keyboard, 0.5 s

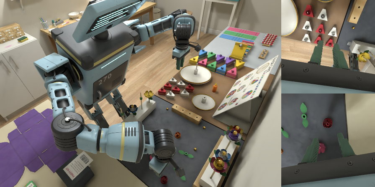R 39 712 293, -1 100 0, -64 0 -77, 45. L 188 570 820, 0 100 1, -65 1 -76, 24. Base. Camera 819, -5 68 73, 100 7 0

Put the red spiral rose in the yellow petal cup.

R> d14 f45 s12
